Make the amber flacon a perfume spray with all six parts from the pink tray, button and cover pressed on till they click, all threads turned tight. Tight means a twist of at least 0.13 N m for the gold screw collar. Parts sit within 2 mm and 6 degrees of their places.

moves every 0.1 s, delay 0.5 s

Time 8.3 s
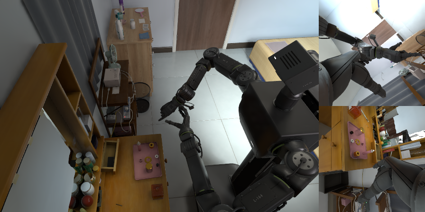C549 R512726430470591530429500430060t513489603i513588604m505536562r491533556l482533550e583669494 L521687401427509567434515426081t513510603i518411604m503410605r489410602l476412586e555673281

L479552469561474439500e558553543
L486562465555472445500e558543540
L494567465549471451500e556533537
L502568467542472457500e551525533
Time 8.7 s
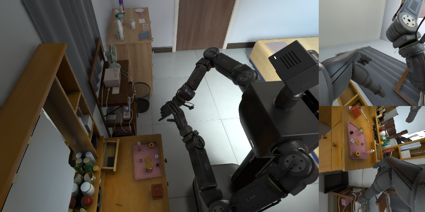C549 R512726430470591530429500430060t513489603i513588604m505536562r491533556l482533550e583669494 L515688405428526564504594466081t513510603i518411604m503410605r489410602l476412586e564703295

L509564471535474463500e545518529
L513556475528476470500e538513524
L514545480521480477500e530509520
L513533486514485483500e521506514
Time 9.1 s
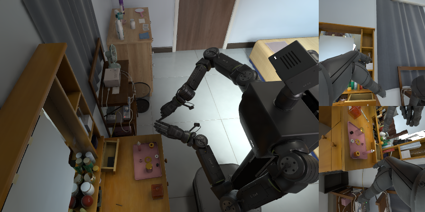C549 R512726430470591530429500430060t513489603i513588604m505536562r491533556l482533550e583669494 L508705395431532564565566537081t513510603i518411604m503410605r489410602l476412586e583722308

L509520492508491490500
hold
hold
hold
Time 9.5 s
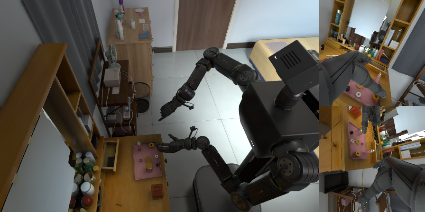C549 R512726430470591530429500430060t513489603i513588604m505536562r491533556l482533550e583669494 L510725386427537558566515573081t513510603i518411604m503410605r489410602l476412586e598729317

hold
L501499499
hold
hold
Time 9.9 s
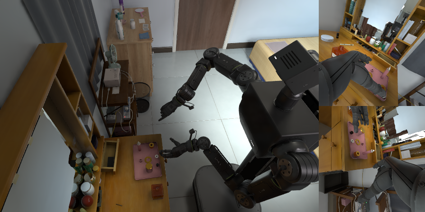C549 R512726430470591530429500430060t513489603i513588604m505536562r491533556l482533550e583669494 L513732383426541554559501581081t513510603i518411604m503410605r489410602l476412586e604731321

L502498498
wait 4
B500498505
B499495515
B499491527
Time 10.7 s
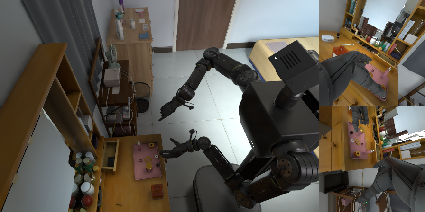C549 R512726430470591530429500430060t513489603i513588604m505536562r491533556l482533550e583669494 L513732383426541554559500581081t513510603i518411604m503410605r489410602l476412586e604731321

B498487538
B498483548
B498479557
B498477565
B498475571
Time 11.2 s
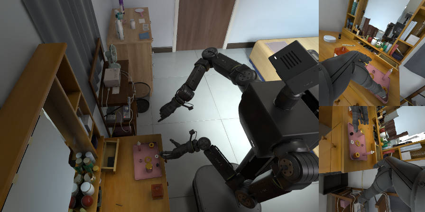C549 R511726428469591529431500428060t513489603i513588604m505536562r491533556l482533550e580669494 L513732381425541552557500582081t513510603i518411604m503410605r489410602l476412586e605731321

B498474574
B498474575
B497474575
B497474573
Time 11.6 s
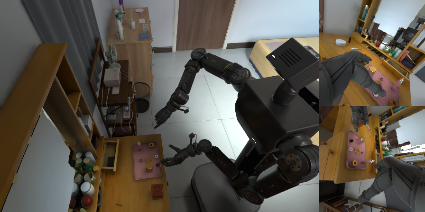C549 R504726416465591524443500418060t513489603i513588604m505536562r491533556l482533550e564669493 L513732370417541539543500590081t513510603i518411604m503410605r489410602l476412586e613731325

R502499500 B498476569
B498478563
B498481555
B498484545
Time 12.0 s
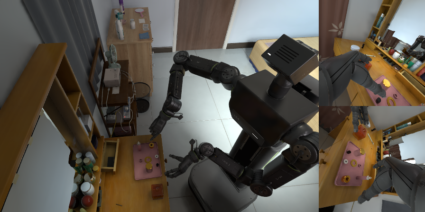C549 R496726397461591515463500407060t513489603i513588604m505536562r491533556l482533550e538669485 L516732354411541519521500598081t513510603i518411604m503410605r489410602l476412586e624731333

B499488534
B499492523
B500496511
hold
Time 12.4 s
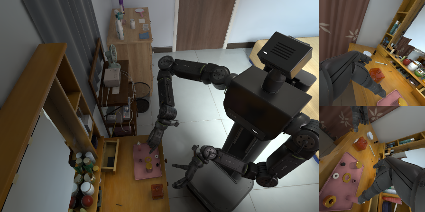C549 R494726380459591507483500401060t513489603i513588604m505536562r491533556l482533550e516669474 L522732341409541501501500600081t513510603i518411604m503410605r489410602l476412586e632731343

hold
hold
R500497502499503498500t500501500i500499500 L496498498t500499500i500501500m500501500r500501500l500501500
R497496503498507495500t500506501i500493500 L490500496i500502500r500505500l500503502
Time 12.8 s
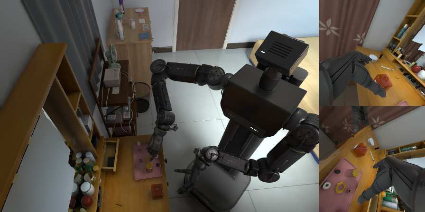C549 R494726371458591503492500400060t513489603i513588604m505536562r491533556l482533550e506669466 L525732336409541492492500600081t513510603i518411604m503410605r489410602l476412586e636731348

R495499504497512491500t500509499i500488493 L483511493t500488503i500506502m500504501
R493504505496516488500t500512494i500489490 L480522492t500497501i500503501m500502500r500501500l500500501
R492510507495519486500t500513488i500491487 L483527493m500504500r500501500l500501501
R491514508494520485500t500512494i500498501r500501499 L489524495
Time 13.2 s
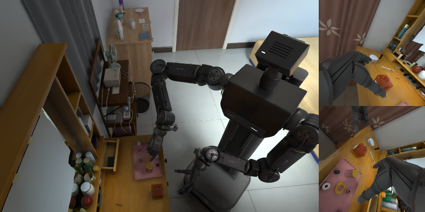C549 R494726371458591503492500400060t513489603i513587604m505536562r491533556l482533550e505669465 L525732336409541492492500600081t513510603i518411604m503410605r489410602l476412586e635731349

R491518508494520485500t500516497i501487498m500500498r500500498l501500498 L496516498
R492523508495519485500t500501497i500499497m500501500r500500499l501500500
R492533507495519486500t500503498i501496498
R493543507495517487500t501512496i502490497m500500498r500501498l500501499
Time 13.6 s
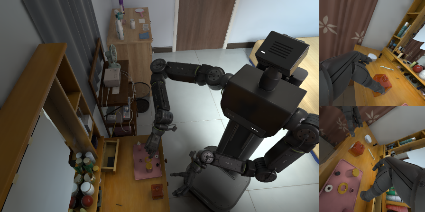C549 R492727373468595505478497402041t513502601i513573597m505536562r491533556l482533550e505669466 L519737333409541492491501600077t513504605i518416606m503413606r490414602l476415587e631730349

R494551506496514490500t500496498i500503498m500500501r500500501l500500501
R496554504498510493500t500501500i500498497m500499500r500500499l500500499
R499549503499506496500t500493498i499507499m500500502r500500501l500500501
R501541502t500494499i499505500
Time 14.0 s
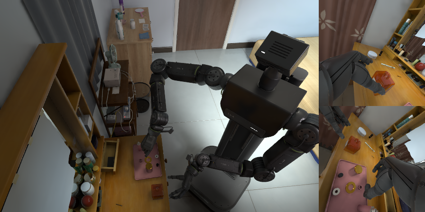C549 R490734375487599503456497410026t513513594i513566594m505537562r492533555l482533549e506669467 L517742333409541492492501600076t513506605i517419607m503416605r490415602l476415588e629729349

R502526501i499506500l500500501
hold
hold
R501500500
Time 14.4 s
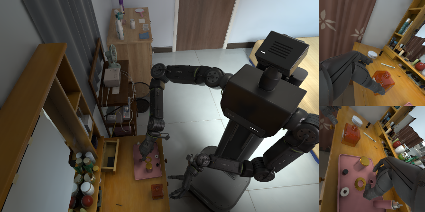C549 R488751377499600500443500418023t513515593i514564592m505536562r492534555l482533549e507675465 L517742333409541492492500600076t513506605i517419607m503416605r490415602l476415588e629729349

hold
hold
hold
hold
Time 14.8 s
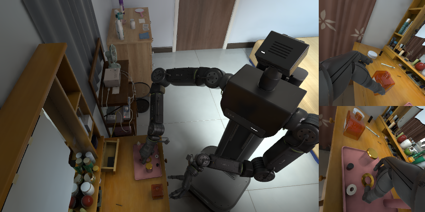C549 R488759377500600500441500419032t513509591i513570592m505537563r492534555l482533550e507681463 L517742333409541492492500600076t513506605i517419607m503416605r490415602l476415588e629729349

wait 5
R501499499 L492508499500499500500e487495490
L483516499500497500500e475490485
L476522498500496500500e464485482
R501500500 L473523497500496500500t500497500m500502500r500503500l500501500e460482485
R501505500 L474520497t500495500i500498499m500505500r500505500l500502501e462482489
R501510500 L478515496r500505500l500501501e467483492
R501514500 L486509497t500496500i500498499m500505500r500505500l500501501e478488495
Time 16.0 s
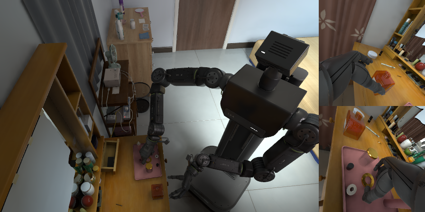C549 R488759377500600500441500419032t513509591i513570592m505537563r492534555l482533550e507681463 L517743333409541492491500600076t513506605i517419607m503416605r490415602l476415588e628729348

R500513500 Lt500496500i500494498m500505500r500505500l500502501
R501509500 Lt500496500i500493498m500505500r500505500l500504502
Lt500496500m500505500r500505500l500504502
Rt499500500 Lt500496500m500505500r500505500l500504502
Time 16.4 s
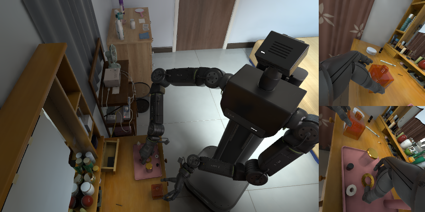C549 R487760377500600500441500419032t513509591i513570592m505537563r492534555l482533550e507681462 L508750332409540488487500599072t513503605i517419607m503418605r490418602l476417588e616724343

L501500500t500496500m500505500r500505500l501504502
L500502500t500501500m500505500r500505500l501504501
L501504500t500492500i500503501m500502500r500498500l500501500e497498498
Lt501474497i500512503m500506499r500497500e497497497
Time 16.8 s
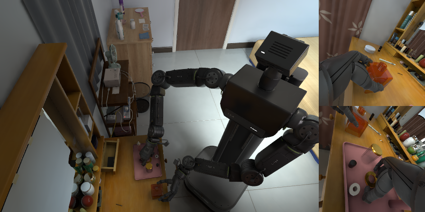C549 R487764377500600500441500419032t513508591i513570592m505537563r492534555l482533550e508683461 L504753331409541488487500599065t513498605i517417606m503424605r490424602l476419589e611721342

Lt502458490i500521503m500510498
Lt502457488i500521502m500514497r500504500
Lt502457486i500520500m500518496r500506500l499498499
Lm500519496r500506500l499500500
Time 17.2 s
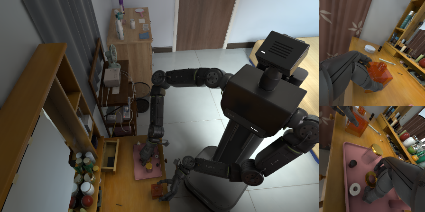C549 R487764377500600500441500419032t513509591i513570592m505537563r492534555l482533550e508683461 L504753331409541488487500599063t513497605i517414605m504428606r490428602l477425592e611721342

Lt501456485i500514500r500506500
R500501501 L501500499i499512500l500499499
R499498501
Rt501505499i501495500
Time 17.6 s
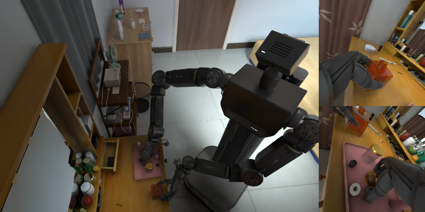C549 R487764377500600500441500419032t513509591i513570592m505537563r492534555l482533550e508683461 L504754332409541488487500599053t515492605i517424608m504427605r490426602l477427592e610720341

R500499501
R501500500
Rt500505500i500495500
Ri500495500
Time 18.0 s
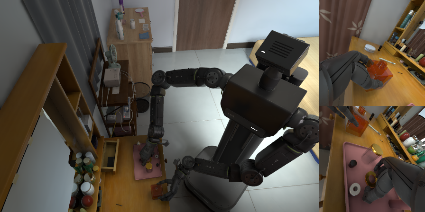C549 R487764377500600500441500419032t513509591i513570592m505537563r492534555l482533550e508683461 L504754332409541488487501599052t515491605i517426607m504427605r490427602l477429593e610720341

Rt500499500i500499500 Lt500457485i500513500
Rt500501500i500497499m500500498r500500499l500500499
Rt500503499m500500497r500500497l501500498
Ri500496499
Rt501505499i501496499m500500497l501500498
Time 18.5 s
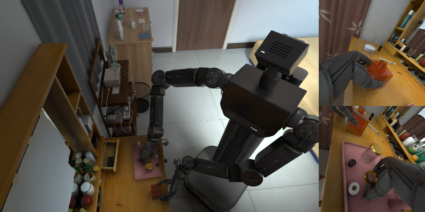C549 R487764377500600500441500419024t513514591i513564592m505537563r492534555l482533550e508683461 L504754332409541488487501599052t515491605i517426607m504427605r489427602l478429593e610720341

R501499500i501495499m500500497r500500498l500500498 Lt499457485i500512500r501506500
Rr500500498l500500498
R501498500t500504499m500500497r500500498l500500498
hold
R501496500m500500498r500501498l500501498
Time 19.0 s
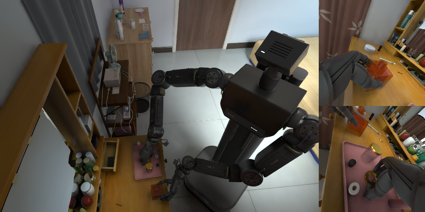C549 R487764377500600500441500419024t513514590i513564591m505537560r492534553l482533548e508683461 L504754332409541488487501599052t515491605i517426607m504427605r489427602l478429593e610720341

R501494500t499503499i500497499l500501499
R501487500t500502500
R501476499m500500501r500501501l500500501
R502462497500501500500
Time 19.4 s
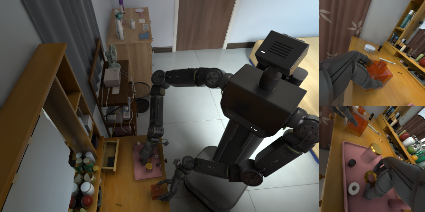C549 R487764377500600500441500419023t514514590i514563591m505537556r492534551l482533546e508683461 L504754332409541488487501599052t514491605i517426607m504427605r490427602l478429593e610720341

R504447493500503500500i500497500m500500502r500500501 Lt498457485
R506440486500505500500e493479501
R509438477500508500500t500502499i500498500
R513446465500512500500t500502500i500498500m500500506r500499505l501499505
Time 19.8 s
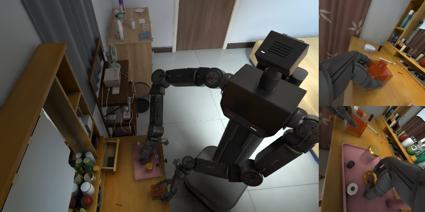C549 R487760377500600500441500419023t514515591i514563591m505537555r492535549l482534545e507681462 L504754332409541488487500599052t514491605i517426607m504427605r490427602l478428593e610720341

R517458453500517499500t500504500i500496500
R517473453500517500500t500504501i500496501m500500504
R512485468t501504500i501496500l500500501
Rt501503500i501495500
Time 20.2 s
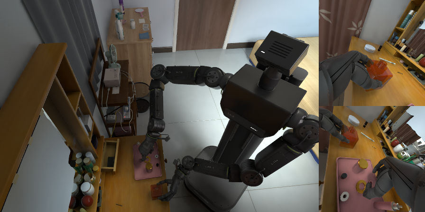C549 R488742373499600500437500422020t514517590i514560591m505537557r492535550l482534545e505675463 L504754332409541488487500599052t514491605i517426607m504427605r490426602l478428593e610720341

Rt501503500i501495500
Rt500503500i500495500
R501500500500500500500t500503500i500495500
Rt500503500i500495500
